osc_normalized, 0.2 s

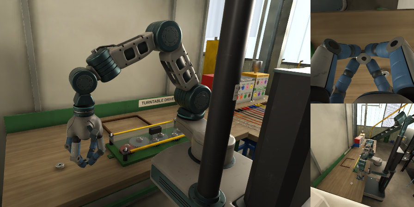R 266 364 73, 0 1 -100, 72 69 1, 21, tips 0 -16 156, 20 0 155, 0 24 157, -20 0 155. Base. Camera -290 505 443, 77 -56 -30, -57 -82 6

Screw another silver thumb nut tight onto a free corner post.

[0.006, -0.066, 0.145, -0.004, -0.006, 0.604, 0.92, 0.000, 0.000, 0.000, 0.000, 0.000, 0.000, 0.000, 0.000, 0.000, 0.000, 0.000, 0.000, 0.000, 0.000, 0.000]
